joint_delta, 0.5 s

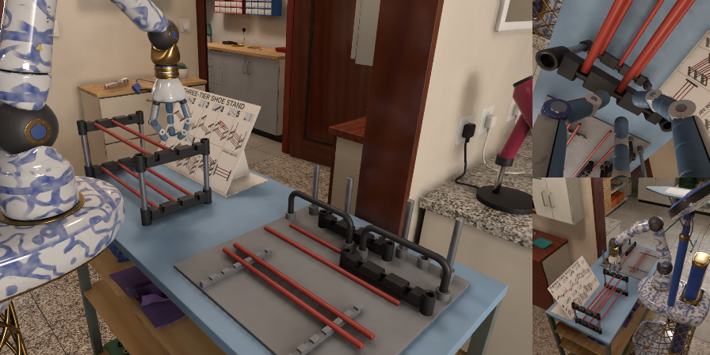R joints -11 10 4 120 -1 49 13, 416 92 1035, 1 0 -100, 100 6 1, 31, tips 0 -24 147, 20 12 147, -20 11 146. Torso joints 580. Base. Camera -102 -852 1366, 62 68 -40, 74 -67 2

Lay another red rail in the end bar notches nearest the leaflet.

R638503423552516449283500i500500500m500500500 B500500500
